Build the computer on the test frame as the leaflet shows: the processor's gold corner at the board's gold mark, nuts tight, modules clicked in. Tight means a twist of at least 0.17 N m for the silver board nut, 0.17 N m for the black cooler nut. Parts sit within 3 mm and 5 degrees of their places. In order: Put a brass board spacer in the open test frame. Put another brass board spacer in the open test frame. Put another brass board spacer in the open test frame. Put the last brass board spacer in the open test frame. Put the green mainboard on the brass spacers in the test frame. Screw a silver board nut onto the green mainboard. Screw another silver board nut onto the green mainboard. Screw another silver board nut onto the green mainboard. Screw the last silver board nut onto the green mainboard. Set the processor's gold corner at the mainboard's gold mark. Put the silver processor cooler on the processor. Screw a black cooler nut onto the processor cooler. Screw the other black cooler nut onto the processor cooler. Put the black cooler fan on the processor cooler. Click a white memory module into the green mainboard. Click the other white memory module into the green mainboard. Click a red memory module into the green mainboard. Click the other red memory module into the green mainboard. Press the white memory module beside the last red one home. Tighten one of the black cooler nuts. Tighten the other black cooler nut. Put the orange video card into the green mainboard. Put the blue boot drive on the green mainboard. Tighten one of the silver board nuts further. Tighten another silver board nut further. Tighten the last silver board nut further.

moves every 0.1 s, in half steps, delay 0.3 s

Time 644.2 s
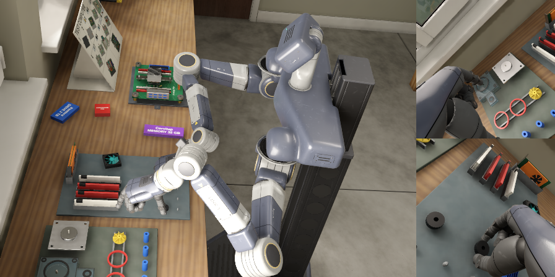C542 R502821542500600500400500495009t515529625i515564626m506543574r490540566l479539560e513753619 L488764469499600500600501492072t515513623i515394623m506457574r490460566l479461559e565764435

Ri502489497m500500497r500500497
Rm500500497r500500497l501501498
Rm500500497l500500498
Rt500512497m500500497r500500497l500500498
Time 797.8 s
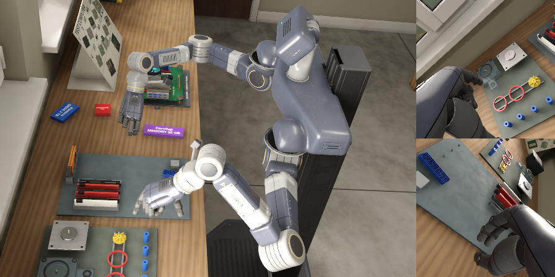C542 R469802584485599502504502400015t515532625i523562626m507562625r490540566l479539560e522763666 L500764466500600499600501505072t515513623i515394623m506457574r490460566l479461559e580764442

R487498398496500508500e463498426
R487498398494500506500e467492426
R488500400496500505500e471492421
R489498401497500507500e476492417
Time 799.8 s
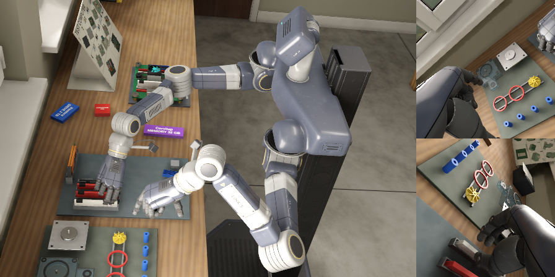C542 R460810517472596495504496400015t515532625i523562626m507562625r490540566l479539560e507763613 L500764466500600499600501505072t515513623i515394623m506457574r490460566l479461559e580764442

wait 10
R503506501
R504516502
R504520502
R501520502
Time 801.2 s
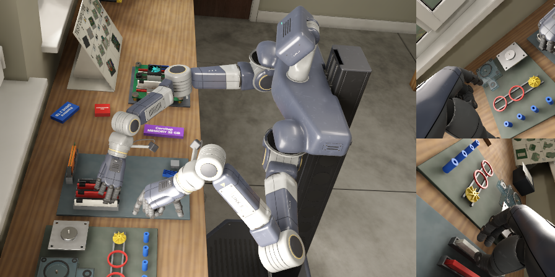C542 R460810517472596495504496400015t515532625i523562626m507562625r490540566l479539560e507763614 L500764466499600499600501504072t515513623i515394623m506457574r490460566l479461559e580764442

R501518502
R504514502
hold
hold
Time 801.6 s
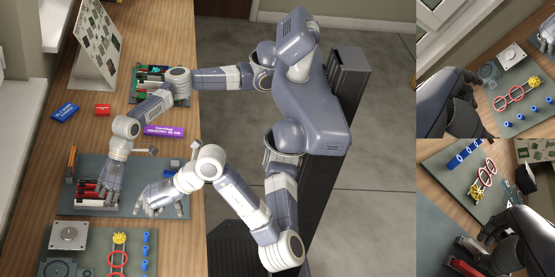C542 R460815517472596495504496400015t515532625i523562626m507562625r490540566l479539560e508766613 L500764466499600499600501504072t515513623i515394623m506457574r490460566l479461559e580764442

R501498502
hold
hold
hold
Rt500506500i500495500m500495500
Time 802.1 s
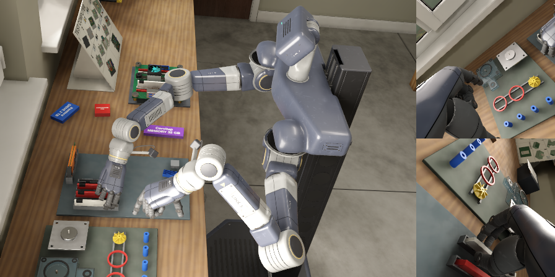C542 R460816517472596495504496400015t515532625i523562626m507562625r490540566l479539560e508766613 L500764466499600499600501504072t515513623i515394623m506457574r490460566l479461559e580764442

hold
Rt500506500i500494500m500495500
Rt500506500i500494500m500495500
Rt500501500i500494500m500499500
Rt500506498i500497499m499498499
Rt501514495i499495497m499495497r500501498l500500498
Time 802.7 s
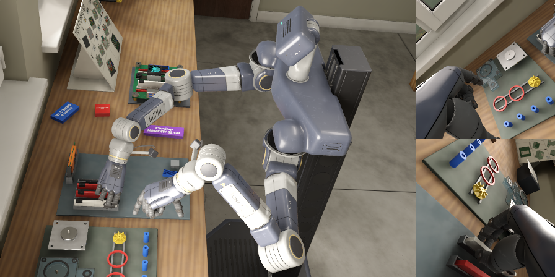C542 R460816517472596495504496400005t515537625i524557626m507557626r490540566l479539560e508766613 L500764466499600499600501504072t515513623i515394623m506457574r490460566l479461559e580764442

Rt502521492i498493496m499492496r500500497
Rt502520492i498491496m500491496l501500497
Rt502520492i498490496r500500497
Rm499490495r500500497l501501497
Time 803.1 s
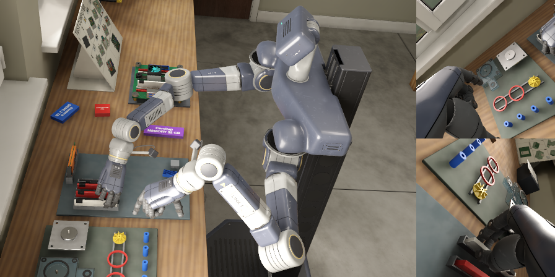C542 R460816517472596495504496400003t515538625i524556626m506556625r490540565l479539559e508766613 L500764466500600499600501504072t515513623i515394623m506457574r490460566l479461559e580764442

Ri497490496
Rr500500497l500500498
Rl500500498
hold
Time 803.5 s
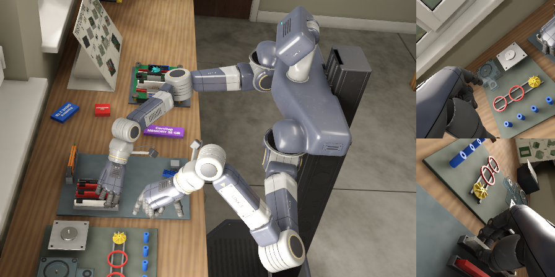C542 R460817517472596495504496400002t515539624i525555625m506556625r490540561l479540555e508766613 L500764466499600499600501504072t515513623i515394623m506457574r490460566l479461559e580764442

Rr500501497l500501498
hold
hold
Rr499501499l500501499
hold
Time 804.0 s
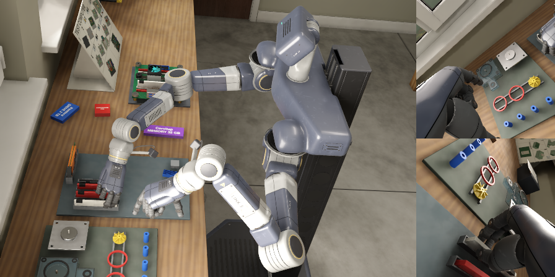C542 R460816517472596495504496400002t515539624i523556625m506556625r490541558l479540553e508766613 L500764466499600499600501504072t515513623i515394623m506457574r490460566l479461559e580764442

hold
Rr500502499
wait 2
R502480503
R502452503
R503424505e494462502
R506408513e493452512
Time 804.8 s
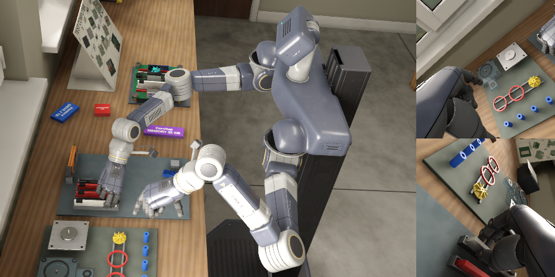C542 R460815517472596495504496400002t515539624i523556625m506556625r490543556l478541551e508766613 L500764466500600499600501504072t515513623i515394623m506457574r490460566l479461559e580764442

R511410531e494456531
R516422557501498502500e496462555
R521442578e501474577
R524462590500500500500e506490585
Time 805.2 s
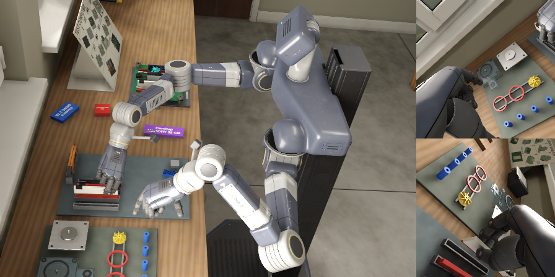C542 R461797521472596495504496400002t515539624i523556625m506556625r490543556l478541551e506756618 L500764466500600500600501504072t515513623i515394623m506457574r490460566l479461559e580764442

R526476596e513496592
R527488598501500502500
R528498599
R528500599501500502500
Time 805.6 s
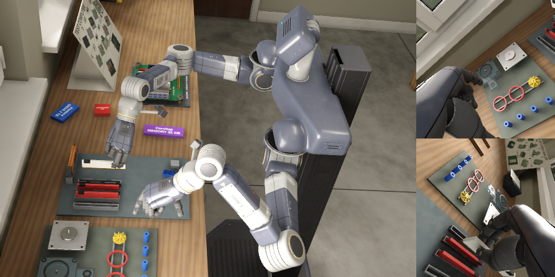C542 R465787539471596495505496400002t515539624i523556625m506556625r490543556l478541551e508752637 L500764466499600499600501504072t515513623i515394623m506457574r490460566l479461559e580763442

R528500599e540510584
R525500599e546506583
R526500600
R528498599503500501500
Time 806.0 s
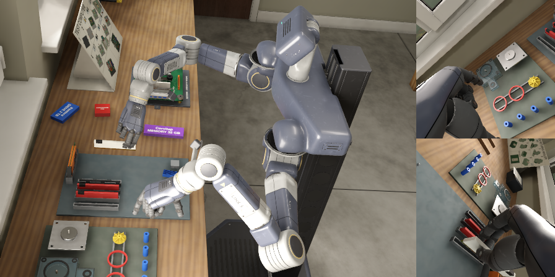C542 R471787561469595496505497400002t515539624i523556625m506556625r490543556l478541551e515755657 L500764466499600500600501504072t515513623i515394623m506457574r490460566l479461559e580764442

R527498598
R527500598501500502500e567518564
R525500599e571514559
R527500598e569514550
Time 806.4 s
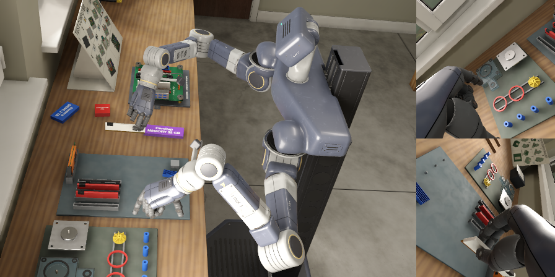C542 R477787583469595497505498400002t515539624i523556625m506556625r490543556l478541551e528759674 L500764466499600500600501504072t515513623i515394623m506457574r490460566l479461559e580764442

R527500598501500502500
R527500598
R527500598e572516531
R525500599503500501500e568508526
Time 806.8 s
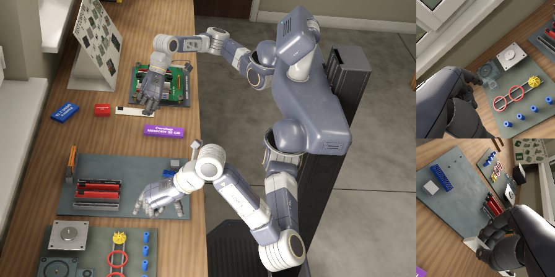C542 R483787605467594497505498400002t515539624i523556625m506556625r490543556l478541551e545763686 L500764466500600499600501505072t515513623i515394623m506457574r490460566l479461559e580764442

R525498599e568510522
R527498598501502502500
R527500598
R526500596e553508508
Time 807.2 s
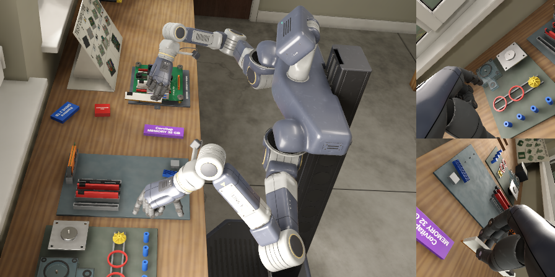C542 R488787627466594497505499400002t515539624i523556625m506556625r490543556l478541551e561767692 L500764466500600499600501504072t515513623i515394623m506457574r490460566l479461559e580764442

R523506585503500501500e544506504
R520518569e534510501
R512518543e522508500
hold
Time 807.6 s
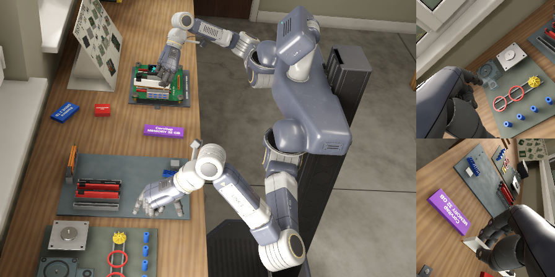C542 R494788648465594498504499400002t515539624i523556625m506556625r490543556l478541551e574770694 L500764466499600499600501504072t515513623i515394623m506457574r490460566l479461559e580764442

hold
hold
hold
hold
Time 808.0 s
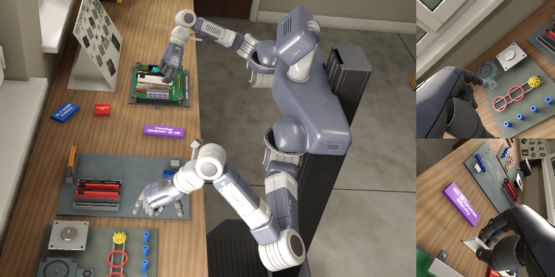C542 R495790654465594498504500400002t515539624i523556625m506556625r490543556l478541551e577771694 L500764466500600499600501504072t515513623i515394623m506457574r490460566l479461559e580764442

R502500499
hold
hold
R502498499
Rt501519493i498489496
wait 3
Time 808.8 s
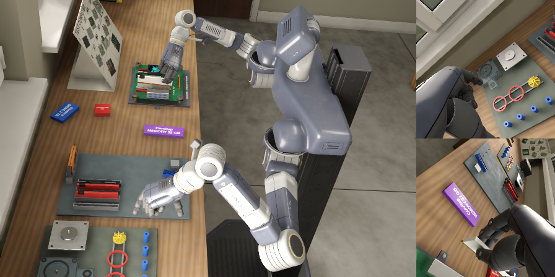C542 R495790653465594499504500400002t515539624i523556625m506556625r490543556l478541551e576771694 L500764466500600499600501504072t515513623i515394623m506457574r490460566l479461559e580764442

B500498500
B500489500
B500476500
B500462501
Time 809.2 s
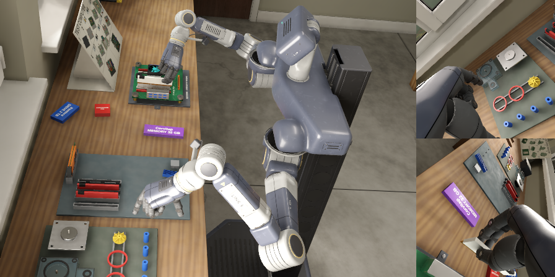C542 R495790653465594499504500400002t514539625i523555625m506556625r490543556l478541551e576771694 L500764466499600499600501504072t515513623i515394623m506457574r490460566l479461559e580764443

B501451501
B501444501
B501442500
B500443500
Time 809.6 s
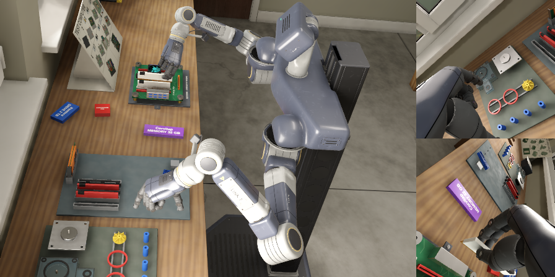C542 R494790665465594499504501400002t514539625i523555625m506556625r490543556l478541551e575771709 L500765478499600500600501505072t515513623i515394623m506457574r490460566l479461559e579763458

B500448501
B500456501
B501468500
B500481500
